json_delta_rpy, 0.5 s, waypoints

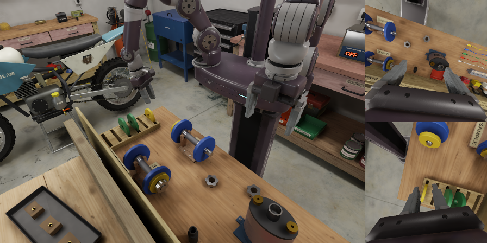R 301 -332 1019, -11 25 -96, 94 33 -2, 32. L 352 251 1221, 0 0 -100, 0 100 0, 94. Base. Camera 785 401 1554, -54 -57 -62, -70 71 -5

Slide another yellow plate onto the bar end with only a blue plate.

{"right": {"position": {"x": -12.7, "y": -62.2, "z": -68.2}, "rotation": {"roll": -1.3, "pitch": -1.7, "yaw": -25.4}}, "left": {"position": {"x": -0.1, "y": -0.3, "z": 0.1}, "rotation": {"roll": 0.1, "pitch": 0.0, "yaw": 0.0}}, "base": {"forward": -0.2, "left": -0.1, "turn_left": 0.0}}
